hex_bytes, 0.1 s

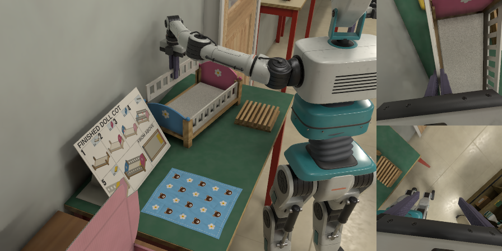R 767 737 1668, 0 100 0, 98 0 18, 128. L -67 919 1702, 0 100 0, 81 0 -58, 8. Base. Camera 1103, 0 58 82, 100 0 0

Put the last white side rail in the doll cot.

8008008008008008000007FF800882800800800FFF800800800
